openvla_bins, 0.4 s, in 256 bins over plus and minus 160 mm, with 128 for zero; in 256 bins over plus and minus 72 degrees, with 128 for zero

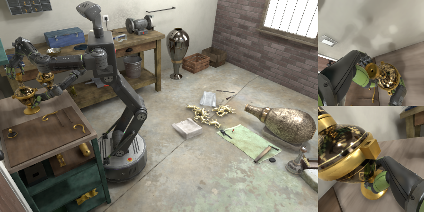R -962 -2 1643, -49 80 -35, -84 -32 45, 34, tips 16 20 124, 24 68 125, 7 69 125, -10 43 56, -22 42 51. L -966 -211 1493, 1 82 58, 58 -47 66, 58, tips 15 -10 124, 21 -84 126, 4 -83 126, -12 -83 122, -26 -83 111. Base. Camera 1785, 0 -82 -58

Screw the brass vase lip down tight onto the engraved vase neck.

128 128 128 128 128 128 50 128 128 128 128 128 128 128 128 128 128 128 128 128 128 128 129 128 127 129 128 128 122 128 124 128 128 133 128 128 129 127 128 133 128 128 125 128 128 128 128
